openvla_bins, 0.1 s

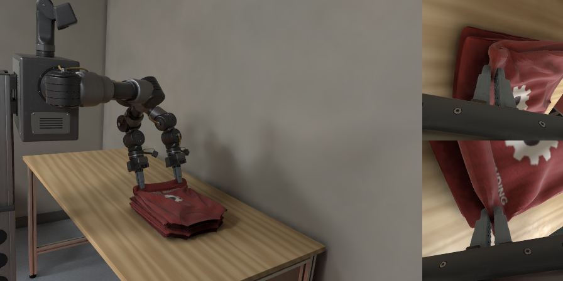R -301 198 1563, 19 97 -15, 59 -23 -78, 7. L -150 187 1683, 18 97 -14, 59 -22 -78, 8. Base. Camera 665, 10 -97 -22

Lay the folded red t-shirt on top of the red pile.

128 129 129 128 128 128 10 127 129 129 129 128 128 17 128 128 128
